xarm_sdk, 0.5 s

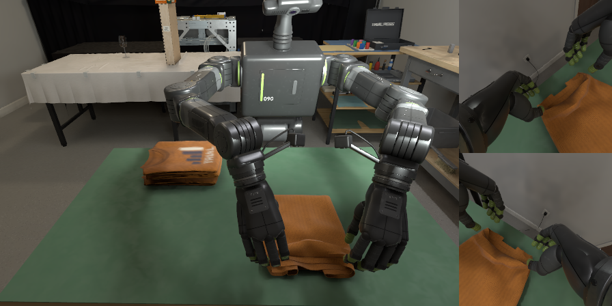R 721 -75 84, -13 24 -96, 99 13 -10, 31, tips 15 24 124, 21 70 125, 4 70 125, -13 70 122, -28 72 110. L 724 65 80, -14 -21 -97, -97 23 10, 31, tips 15 -24 124, 21 -70 125, 4 -70 125, -13 -70 122, -28 -72 109. Base. Camera 1091 -147 510, -86 -4 -51, -3 100 -2
right.set_servo_cartesian([721.2, -75.2, 83.9, -174.0, -14.9, 96.1])
right.set_gripper_position(278)
right.move_thumb(14.8, 23.8, 123.8)
right.move_index(20.8, 70.1, 125.1)
right.move_middle(4.4, 70.1, 125.0)
right.move_ring(-12.9, 70.5, 121.5)
right.move_little(-28.0, 72.3, 109.6)
left.set_servo_cartesian([723.6, 65.0, 80.1, 174.3, -13.6, -101.9])
left.set_gripper_position(274)
left.move_thumb(14.6, -24.0, 124.3)
left.move_index(21.1, -69.8, 125.1)
left.move_middle(3.9, -70.0, 125.2)
left.move_ring(-12.6, -70.3, 122.0)
left.move_little(-27.9, -72.2, 109.2)
base.move(0.0, 0.0, 0.0)

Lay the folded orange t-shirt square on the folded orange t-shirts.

right.set_servo_cartesian([719.8, -75.5, 96.6, -175.9, -14.7, 96.9])
right.set_gripper_position(280)
right.move_thumb(15.0, 23.5, 123.8)
right.move_index(20.8, 70.4, 125.1)
right.move_middle(4.4, 70.5, 125.0)
right.move_ring(-12.8, 70.7, 121.5)
right.move_little(-28.0, 72.0, 109.6)
left.set_servo_cartesian([722.6, 65.4, 93.2, 175.8, -13.0, -102.7])
left.set_gripper_position(276)
left.move_thumb(14.8, -23.9, 124.4)
left.move_index(21.0, -69.1, 125.0)
left.move_middle(4.0, -70.2, 125.1)
left.move_ring(-12.5, -70.6, 122.0)
left.move_little(-27.8, -72.5, 109.2)
base.move(-0.1, 0.0, 0.0)
